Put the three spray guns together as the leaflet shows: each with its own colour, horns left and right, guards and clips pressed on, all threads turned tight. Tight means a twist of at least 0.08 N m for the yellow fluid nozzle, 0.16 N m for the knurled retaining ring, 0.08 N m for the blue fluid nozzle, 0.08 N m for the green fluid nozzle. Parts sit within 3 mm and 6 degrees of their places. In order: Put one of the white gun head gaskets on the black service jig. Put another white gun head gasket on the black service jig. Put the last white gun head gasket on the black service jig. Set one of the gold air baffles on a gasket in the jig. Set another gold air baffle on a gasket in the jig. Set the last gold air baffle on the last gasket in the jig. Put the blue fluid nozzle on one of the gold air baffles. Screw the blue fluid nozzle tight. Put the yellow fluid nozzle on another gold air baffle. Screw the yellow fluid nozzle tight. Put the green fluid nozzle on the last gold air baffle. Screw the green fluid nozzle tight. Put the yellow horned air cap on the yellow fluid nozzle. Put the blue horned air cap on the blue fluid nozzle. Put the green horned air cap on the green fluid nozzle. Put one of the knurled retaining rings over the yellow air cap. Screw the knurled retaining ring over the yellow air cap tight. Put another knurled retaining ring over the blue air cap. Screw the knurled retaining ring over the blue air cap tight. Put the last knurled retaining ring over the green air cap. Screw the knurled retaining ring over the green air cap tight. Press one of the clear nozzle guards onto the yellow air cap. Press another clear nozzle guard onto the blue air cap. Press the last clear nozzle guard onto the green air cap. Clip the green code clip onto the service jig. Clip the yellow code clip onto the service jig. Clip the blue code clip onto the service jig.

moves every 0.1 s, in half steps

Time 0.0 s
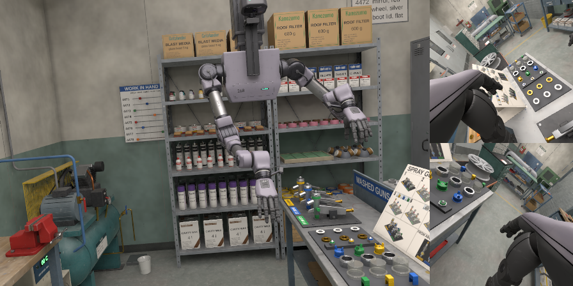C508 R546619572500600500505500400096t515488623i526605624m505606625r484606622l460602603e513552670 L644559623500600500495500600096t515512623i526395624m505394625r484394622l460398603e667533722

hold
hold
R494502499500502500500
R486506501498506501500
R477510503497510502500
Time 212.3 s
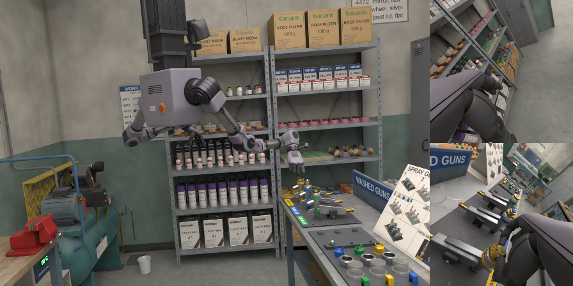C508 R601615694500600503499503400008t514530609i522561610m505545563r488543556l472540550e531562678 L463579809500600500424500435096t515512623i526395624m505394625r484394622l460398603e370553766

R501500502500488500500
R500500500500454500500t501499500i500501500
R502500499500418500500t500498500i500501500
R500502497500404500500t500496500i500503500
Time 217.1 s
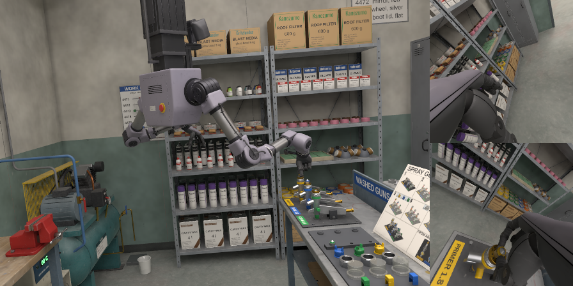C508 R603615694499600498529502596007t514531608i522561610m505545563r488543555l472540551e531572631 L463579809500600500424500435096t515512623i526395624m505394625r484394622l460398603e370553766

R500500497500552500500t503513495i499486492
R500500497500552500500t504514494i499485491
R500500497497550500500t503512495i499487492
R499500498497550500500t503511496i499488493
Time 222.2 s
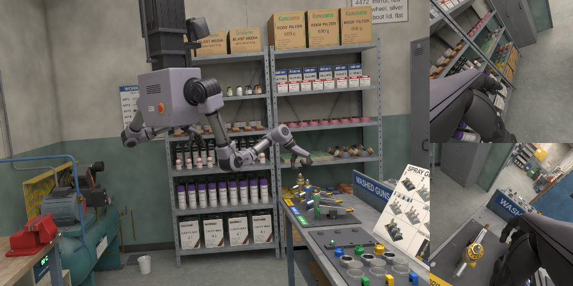C508 R602603682498600500600502501019t515523609i523570610m505544574r489540566l473538559e513578641 L463579797500600500424500435096t515512623i526395624m505394625r484394622l460398603e370553754

B463456499
B460454500
B458451500
B459452499
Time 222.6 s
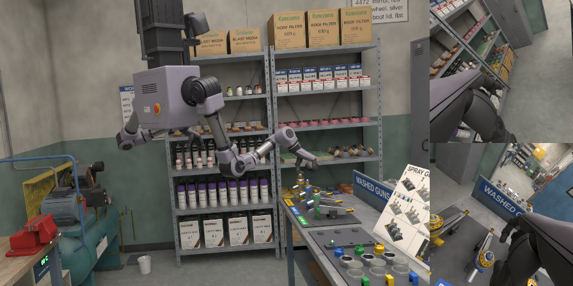C508 R602604655497600500600503501019t515523609i523570610m505544574r489540566l473538559e513578614 L463579770500600500424500435096t515512623i526395624m505394625r484394622l460398603e370553728

B462456499
B465460499
B470466499
B477473500
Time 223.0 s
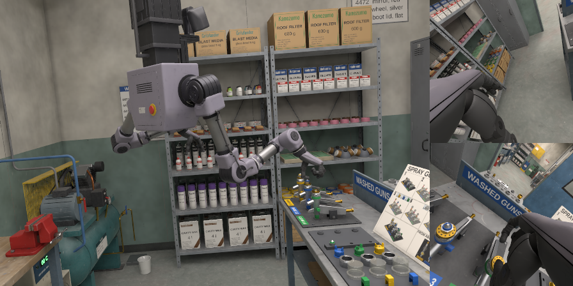C508 R602604630497600500600503501019t515523609i523570610m505544574r489540566l473538559e512578590 L464579746500600500424500435096t515512623i526395624m505394625r484394622l460398603e371554704

B485482500
B493492500
hold
hold
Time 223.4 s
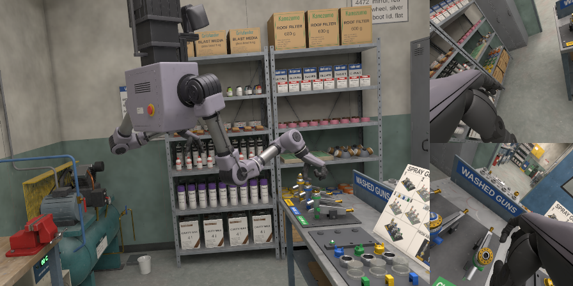C508 R602604624498600500600502501019t515523609i523570610m505544574r489540566l473538559e512578583 L464579740500600500424500435096t515512623i526395624m505394625r484394622l460398603e370554698

hold
hold
hold
R498508478500498500500t500502500i500498500
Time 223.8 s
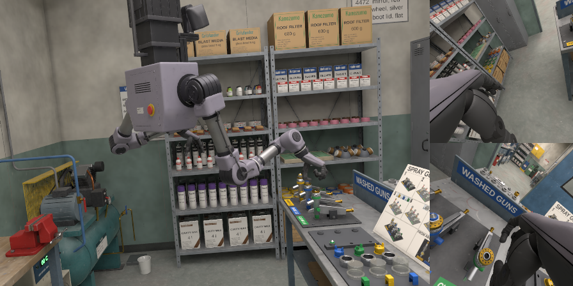C508 R602604624498600500600502501019t515523609i523570610m505544574r489540566l473538559e512578584 L464579740500600500424500435096t515512623i526395624m505394625r484394622l460398603e370554698

R497516457500494500500t501504499i500496499
R495522435500492500500t500501500i500499500
R492526422500492500500t500503499i500497499
R492530412500490500500t500499500i500501500
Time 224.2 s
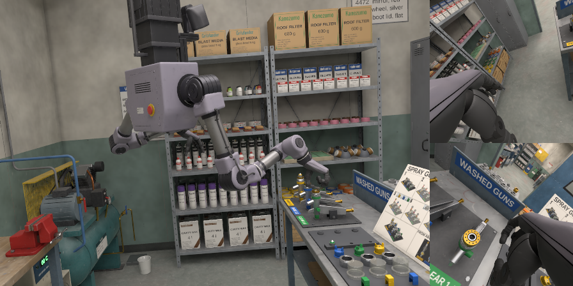C508 R601609609498600500600502507015t516526608i523567609m505544574r489540566l473538559e512579567 L464579740500600500424500435096t515512623i526395624m505394625r484394622l460398603e370553698

R491534405500488500500
R491536398500488500500i500501501
R491536398500488500500
R492540397500486500500
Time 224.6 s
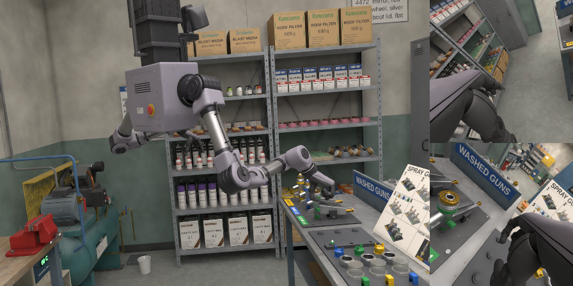C508 R600617587498600499599502516017t516524608i523568610m505544574r489540566l473538559e511573537 L464579740500600500424500435096t515512623i526395624m505394625r484394622l460398603e370553698

R492540397501486502500
R491540398501488502500
R491540401500488500500
R492540409500490500500
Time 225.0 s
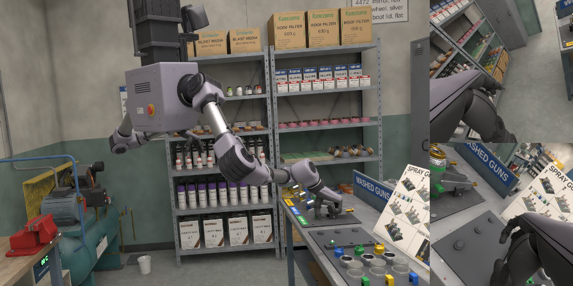C508 R598626565497600499596503526017t516524608i523568610m505544574r489540566l473538559e513556512 L464579740500600500424500435096t515512623i526395624m505394625r484394622l460398603e370553698

R493538419500490500500
R494536431500492500500
R495534445500494500500
R498532468
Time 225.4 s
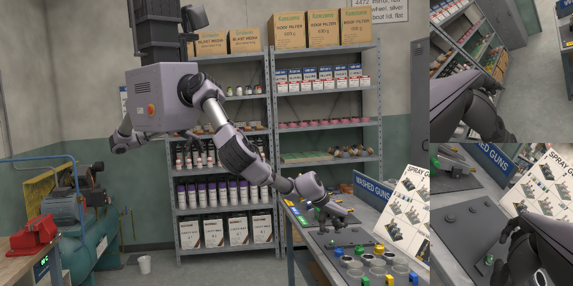C508 R597633551497600499595503531017t516524608i523568610m505544574r489540566l473538559e513547505 L464579740500600500424500435096t515512623i526395624m505394625r484394622l460398603e370553698

R498526491
R500516503
hold
hold
hold
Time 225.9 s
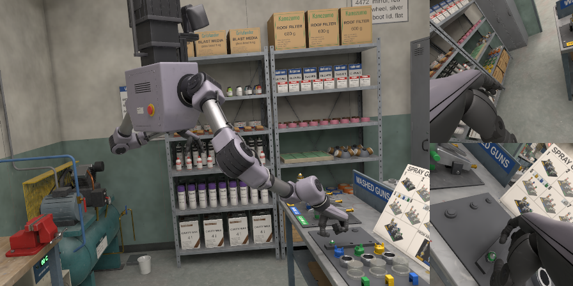C508 R597636551497600499595503531017t516524608i523568610m505544574r489540566l473538559e512551507 L464579740500600500424500435096t515512623i526395624m505394625r484394622l460398603e371554698

R500516500
R500530500500500497500
R498534501
R498530501
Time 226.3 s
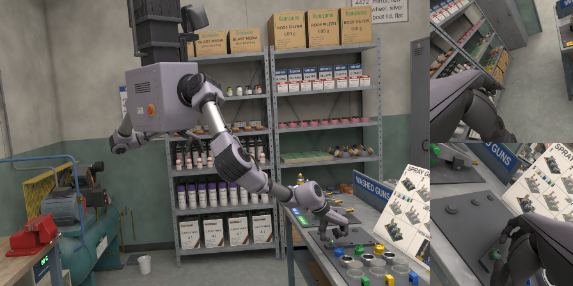C508 R596641551498600499595502531017t516524608i523568610m505544574r489540566l473538559e510555511 L464579740500600500424500435096t515512623i526395624m505394625r484394622l460398603e371554698

R500524500
R500518500
R500510500
hold
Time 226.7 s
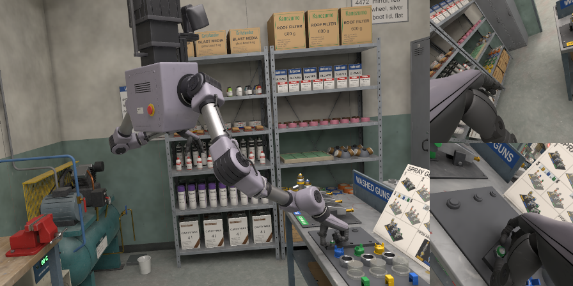C508 R597645551498600499595502531016t516524608i523568609m505544574r489540566l473538559e509558514 L464579740500600500424500435096t515512623i526395624m505394625r484394622l460398603e371554698

Ri500501500
hold
Rt500502500i500499500
Rt500505500i500496500
hold
Ri500496500
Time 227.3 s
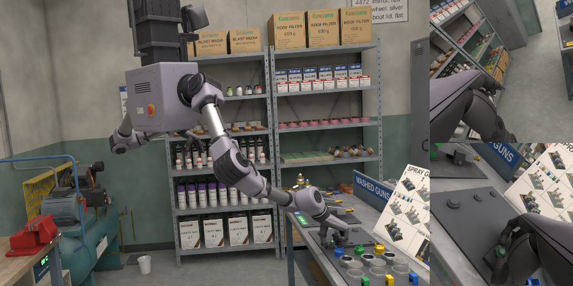C508 R597645551498600499595502531011t516528608i523565609m505544574r489540566l473538559e509559514 L464579740500600500424500435096t515512623i526395624m505394625r484394622l460398603e370554698

Ri500496500
Rt500501500i500496500
Rt500502500i500496500
Rt500499500i500500501
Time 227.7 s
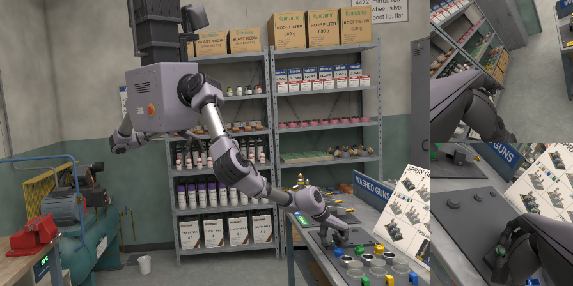C508 R597645551498600499595502531008t516529608i522561609m505544574r489540566l473538559e509559514 L464579740500600500424500435096t515512623i526395624m505394625r484394622l460398603e370553698

Rt500502499i500498499m500500499r500500499l500500499
Rt501505498i500496498m500500497r500500497l500500497
R500500500i500495497
R500496500500500503500t501507498i500494498m500500497r500500497
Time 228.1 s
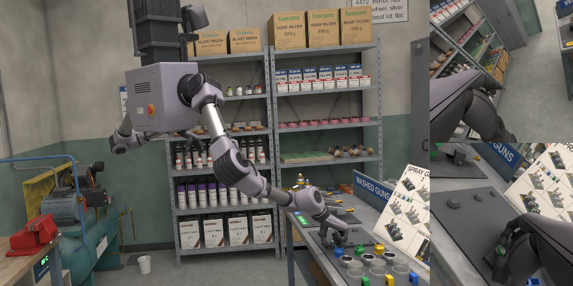C508 R596645551498600499595502531007t516530608i522561609m505544571r489540563l473538557e509559514 L464579740500600500424500435096t515512623i526395624m505394625r484394622l460398603e370554698

R500490500m500500497r500500497l500500498
R502480499m500500497l500500498
R500470500i499493497m500500497r500500497l500500498
R502460499m500500497r500501497l500501498
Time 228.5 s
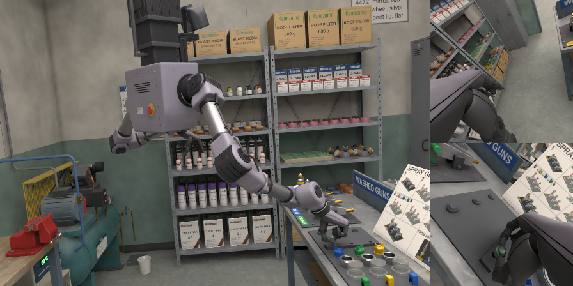C508 R596640551497600499595503531007t516531608i522560610m505544568r489540560l473538554e510555511 L464579740500600500424500435096t515512623i526395624m505394625r484394622l460398603e370553698

R502452503
R504450525500494500500m500500497r500501498l500501498
R504448550500484500500
R507450571501478502500
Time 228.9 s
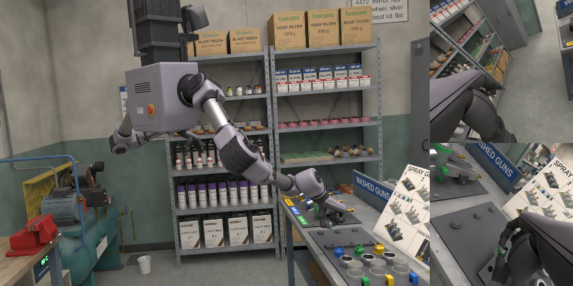C508 R597629558497600499592503538007t516530608i522560610m505544564r488541557l472539552e514548506 L464579740500600500424500435096t515512623i526395624m505394625r484394622l460398603e370553698

R510450581501472502500m500501498r500501499l500501498
R510450594500466500500
R511452601500462500500
R511458601500462500500
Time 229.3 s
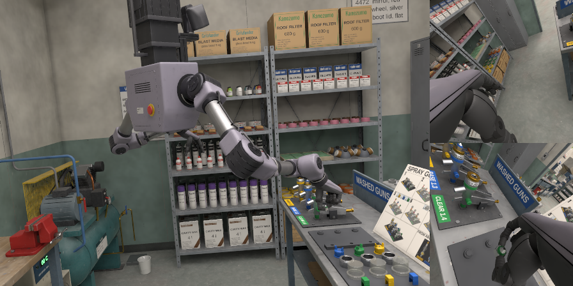C508 R599619579498600498580503560007t516530608i522560610m505545563r488542556l472540551e519552512 L464579740500600500424500435096t515512623i526395624m505394625r484394622l460398603e371554698

R513460604500462500500
R512464605501462502500
R510466607501462502500
R512470605500462500500
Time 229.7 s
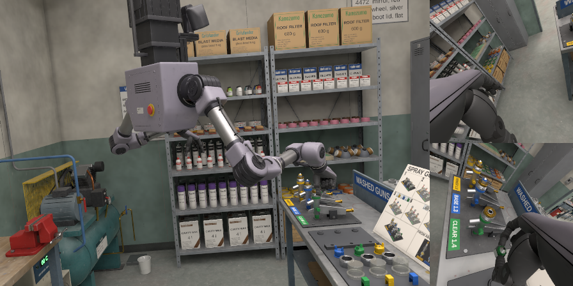C508 R602611602498600498559503581007t516530608i522560610m505545563r488542556l472540551e524565531 L464579740500600500424500435096t515512623i526395624m505394625r484394622l460398603e371554698

R512476600500464500500
R510480591500468500500
R509486582500472500500
R508496568500478500500
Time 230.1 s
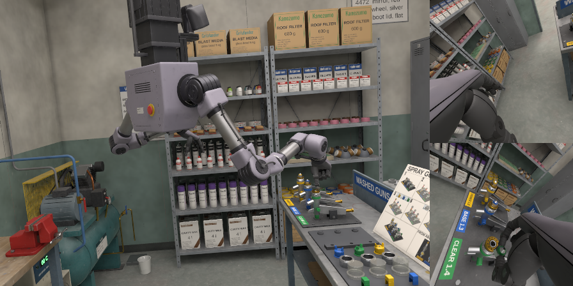C508 R604607622498600497538503592007t516530608i522560610m505545563r488542556l472540551e530571555 L464579740500600500424500435096t515512623i526395624m505394625r484394622l460398603e371554698

R506504553500484500500
R504516528500490500500
R501522507
R499516498
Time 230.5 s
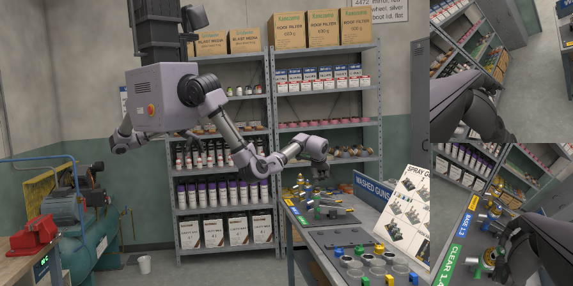C508 R604611627498600497533503594007t516530608i522560610m505545563r488542556l472540551e531572564 L464579740500600500424500435096t515512623i526395624m505394625r484394622l460398603e371554698

hold
hold
hold
R500502500
R502506499502500499500
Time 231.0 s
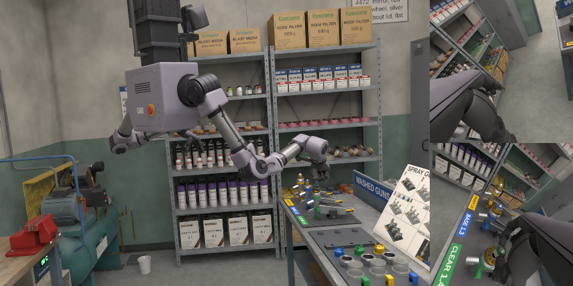C508 R604611627499600497533503594007t516530608i522560610m505545563r488542556l472540551e530572564 L464579740500600500424500435096t515512623i526395624m505394625r484394622l460398603e370554698

R502508499
R500510500
R501510502
R500510500
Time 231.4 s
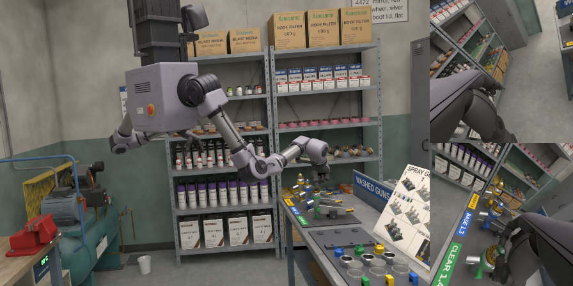C508 R605614627499600498533502594007t516530608i522560610m505545563r488542556l472540551e530572564 L464579740500600500424500435096t515512623i526395624m505394625r484394622l460398603e370553698

R500508500
R500510500
hold
R500498500
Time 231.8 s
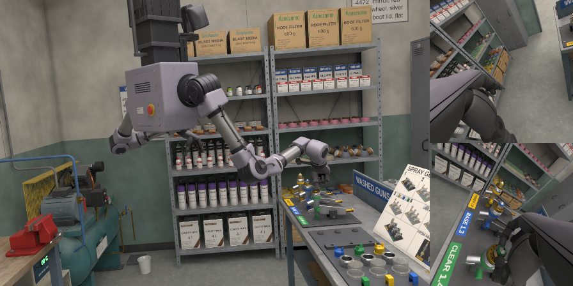C508 R605614627499600498533502594008t516530608i522560609m505545563r488542556l472540551e530572564 L464579740500600500424500435096t515512623i526395624m505394625r484394622l460398603e370553698

hold
hold
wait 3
R500500500499516498500t501510496i499490494r500501500
R499500498499536498500t501512496i499489493
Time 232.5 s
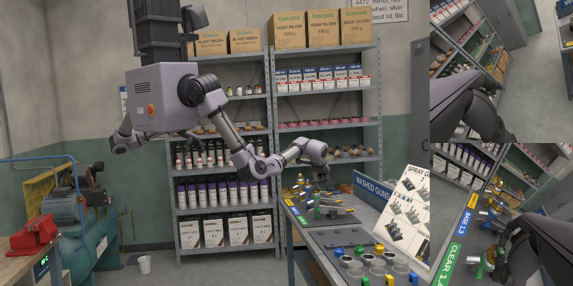C508 R605614627499600498537502593008t516530608i522560609m505545563r488542556l472540551e529573565 L464579740500600500424500435096t515512623i526395624m505394625r484394622l460398603e370554698

R500502497500564500500t501513496i499488493
R499502496500590500500r500500499
R499500496500600500500
R498502497500602500500
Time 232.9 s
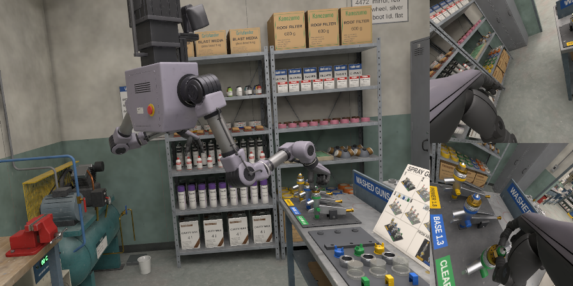C508 R604614626498600499583502555007t515530609i522560609m505545563r488543556l472540551e517578571 L464579740500600500424500435096t515512623i526395624m505394625r484394622l460398603e371554698

R498502497497602500500
R498502497497604500500
R496502498498602501500
R497502500498602501500
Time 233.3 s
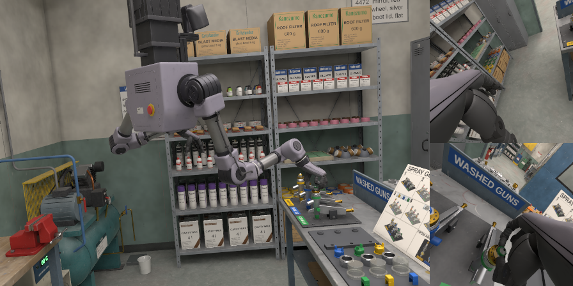C508 R604614626497600501598503482007t514530609i522560609m505545563r488543555l472540551e512578587 L464579740500600500424500435096t515512623i526395624m505394625r484394622l460398603e371554698

R497502500498604501500
R496502501498604501500
R497502502498604501500
R497502502498602501500
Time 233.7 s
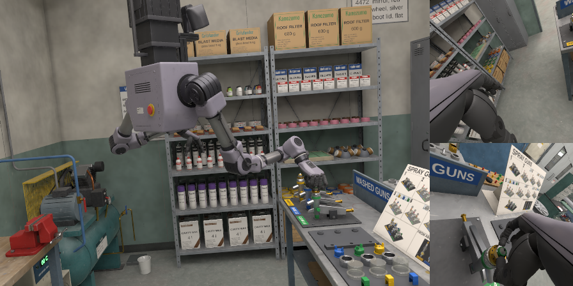C508 R603614626499600502556503417007t513530609i522560609m505545563r488543555l472540551e520570602 L464579740500600500424500435096t515512623i526395624m505394625r484394622l460398603e371554698

R497502502498602501500t504512495
R498500504498596501500
R498500501500562503500
hold
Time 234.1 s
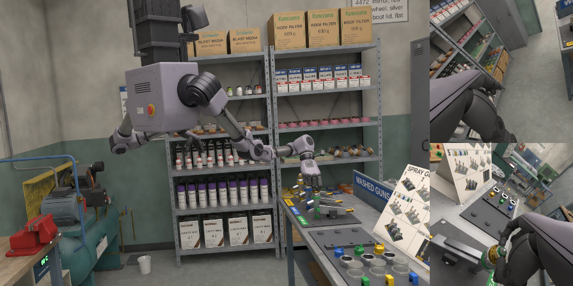C508 R602614626501600502496502400007t514530609i522560609m505545563r488543555l472540551e533559610 L464579740500600500424500435096t515512623i526395624m505394625r484394622l460398603e370554698

R500500500501504502500
hold
hold
R501500502501498502500t503510497i499491495
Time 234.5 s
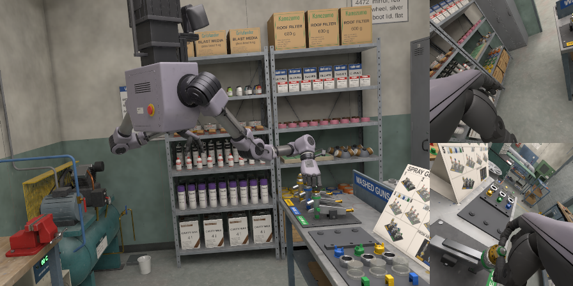C508 R602614626500600502494502400007t514530609i522560609m505545563r488543555l472540551e533559611 L464579740500600500424500435096t515512623i526395624m505394625r484394622l460398603e370553698

R501500502500496500500t501503499i500497499
R501500502500496500500t500499500i500501500
R501500502500490500500
R503500500501456502500t500499500i500501500
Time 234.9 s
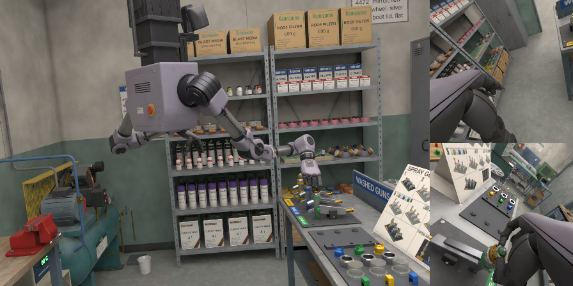C508 R602614626500600502499502400009t514529609i522561610m505545563r488543555l472540551e533560610 L464579740500600500424500435096t515512623i526395624m505394625r484394622l460398603e370553698

R502502499501418502500t500499500i500501500
R500502497500402500500t500497500i500503500
R500500497502400499500t500496500i500503500
R502500499502400499500i500503499
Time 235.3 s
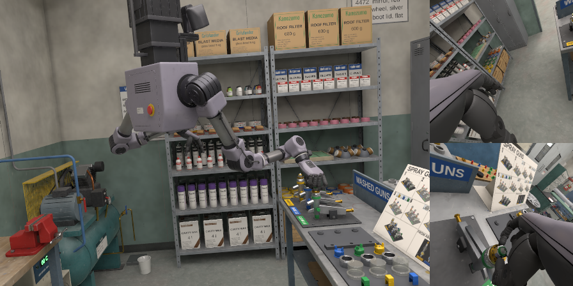C508 R603614626498600502561503421013t514526609i522564610m505545563r488543555l472540551e520571602 L464579740500600500424500435096t515512623i526395624m505394625r484394622l460398603e370553698

R503502498499398498500t500499500m500500502r500499502l500499501
R503502498500400497500t501501500i500501500m500499506r500499505l500499504
R504500499502400499500m500498507r500497506l501497505
R503500500500398500500m500499507r500498506l501498505
